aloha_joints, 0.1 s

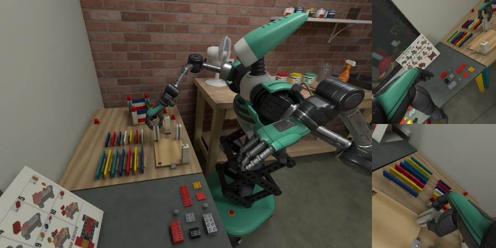R joints 113 24 -108 96 66 -62 73, 573 5 875, -4 0 -100, 99 15 -4, 24, tips 15 27 124, 24 65 125, 6 66 125, -10 42 56, -22 42 51. L joints 122 135 -64 128 107 -94 -4, 233 483 1068, 0 1 -100, -100 -1 0, 96, tips 15 12 123, 21 -106 124, 4 -106 125, -13 -107 122, -28 -104 102. Torso joints 187. Base. Camera 468 820 1385, -7 -85 -52, -100 6 3
[2.127, 2.354, -1.123, 2.237, 1.867, -1.632, -0.062, 1.00, 0.015, 0.012, 0.123, 0.021, -0.106, 0.124, 0.004, -0.106, 0.125, -0.013, -0.107, 0.122, -0.028, -0.104, 0.102, 1.978, 0.417, -1.883, 1.679, 1.147, -1.083, 1.279, 0.25, 0.015, 0.027, 0.124, 0.024, 0.065, 0.125, 0.006, 0.066, 0.125, -0.010, 0.042, 0.056, -0.022, 0.042, 0.051, 0.187, 0.000, 0.000, 0.000]

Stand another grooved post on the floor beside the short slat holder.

[2.127, 2.354, -1.122, 2.237, 1.867, -1.632, -0.062, 1.00, 0.015, 0.012, 0.123, 0.021, -0.106, 0.124, 0.004, -0.106, 0.125, -0.013, -0.107, 0.122, -0.028, -0.104, 0.102, 1.980, 0.422, -1.888, 1.695, 1.126, -1.082, 1.292, 0.09, 0.016, 0.040, 0.121, 0.023, 0.059, 0.123, 0.006, 0.059, 0.123, -0.010, 0.042, 0.056, -0.021, 0.041, 0.051, 0.187, 0.000, 0.000, 0.000]
